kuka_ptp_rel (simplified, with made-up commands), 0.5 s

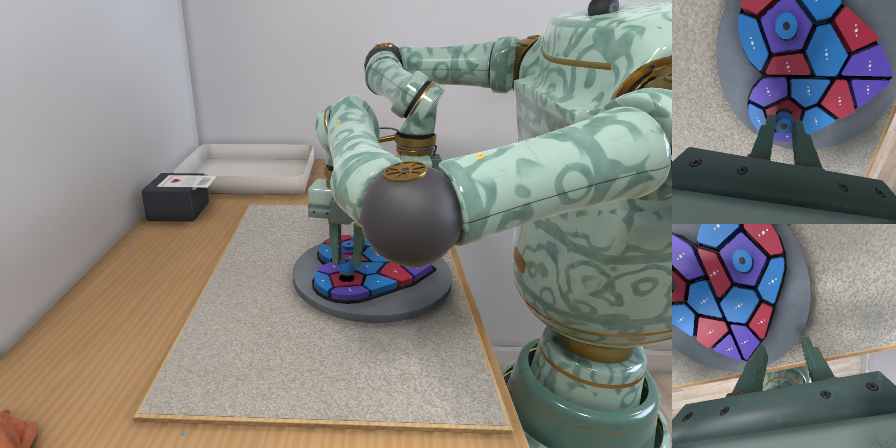R joints 99 28 -95 132 -129 105 71, 335 -79 92, 0 0 -100, 1 -100 0, 46. L joints 89 24 -85 107 117 -114 18, 447 59 78, 0 0 -100, -98 21 0, 23. Torso joints 256. Base. Camera 427 756 454, 5 -91 -41, -100 -5 -1

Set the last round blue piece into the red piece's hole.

R: PTP_REL {A1 -0.03, A2 -0.05, A3 -0.02, A4 0.00, A5 -0.04, A6 0.00, A7 0.06}
L: PTP_REL {A1 -1.73, A2 -0.15, A3 -0.22, A4 -0.72, A5 -2.25, A6 0.81, A7 -1.04}
L: GRIP(0.4)
